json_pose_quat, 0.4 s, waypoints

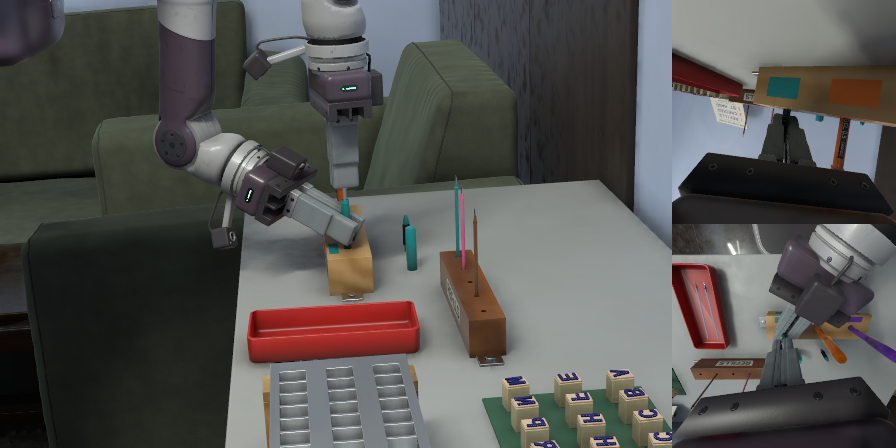R 436 -104 130, 0 0 -100, 0 100 0, 3. L 436 -105 68, 71 -55 -43, 61 79 0, 9. Base. Camera 165 -1286 466, 20 93 -31, 97 -23 -6
{"right": {"position": [0.436, -0.104, 0.130], "rotation": [0.000, -0.001, -1.000, 0.000], "gripper": 0.003}, "left": {"position": [0.436, -0.105, 0.068], "rotation": [0.506, 0.272, 0.800, -0.174], "gripper": 0.009}, "base": [0.000, 0.000, 0.000]}

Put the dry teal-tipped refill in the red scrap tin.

{"right": {"position": [0.436, -0.103, 0.175], "gripper": 0.000}, "left": {"position": [0.436, -0.104, 0.068], "gripper": 0.000}}
